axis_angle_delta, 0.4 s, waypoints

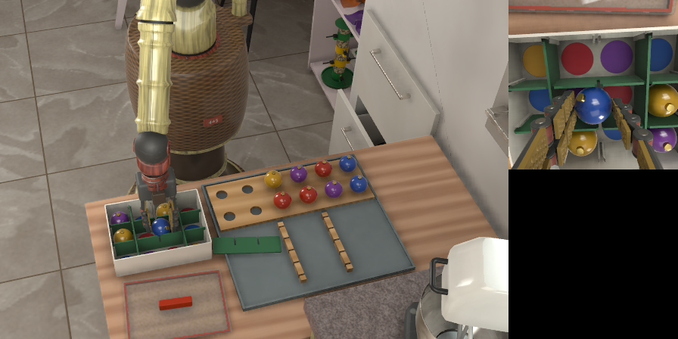R 546 -297 65, 0 0 -100, -20 -98 -1, 48. Base. Camera 1717 -641 1557, -61 32 -73, 43 90 3

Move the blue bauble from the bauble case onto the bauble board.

position: 0.1 1.1 5.1; rotation: 0.42 -0.91 0.00 1.6; gripper: 4.3
base: 0.0 0.0 0.0
